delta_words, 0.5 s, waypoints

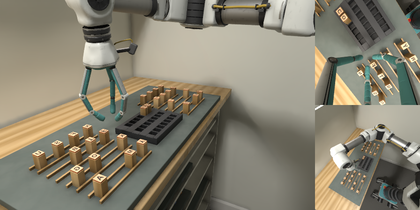R -130 243 555, 2 99 16, -7 16 -98, 32, tips 0 -22 199, 20 11 200, -19 11 199. Base. Camera 339, 0 36 93, 100 1 0

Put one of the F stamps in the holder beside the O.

R left 17 down 12 near 26 cw 24 tipleft 1 close 1t500501500i500500500m500499500 B500501500
